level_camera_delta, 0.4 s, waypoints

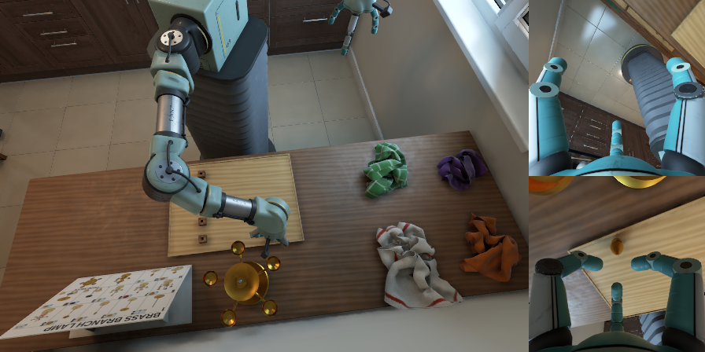R 6 894 172, -1 100 0, -71 -1 70, 43, tips 0 -30 132, 26 15 132, -25 15 132. L 264 584 753, 0 100 0, -34 0 -94, 142, tips 0 82 147, 71 -41 147, -71 -41 147. Base. Camera 1010, -2 92 39, 100 2 0

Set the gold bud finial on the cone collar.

R500536499500500500499t500500500i500500500m500500500 L500500500 B500500500
